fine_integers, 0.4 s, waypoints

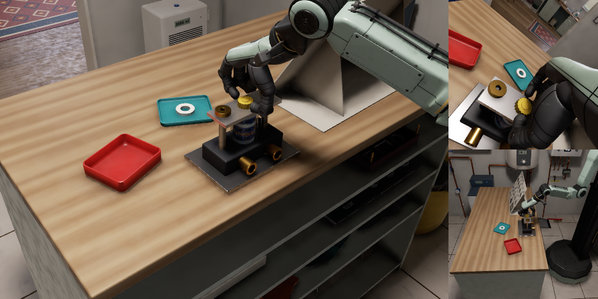R 620 25 124, 1 0 -100, 96 -27 1, 23, tips 22 27 128, 22 85 130, 8 53 90, -13 48 80. Camera 208 685 628, 45 -64 -62, -81 -58 2
61989,2466,12436,24946,18998,180,2305,2242,2669,12845,2248,8505,12962,804,5264,8977,-1333,4827,7976

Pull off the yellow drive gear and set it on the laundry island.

61890,2470,12370,24964,19029,67,1657,2214,3169,12869,2239,8073,13063,805,5271,8979,-1334,4895,7969
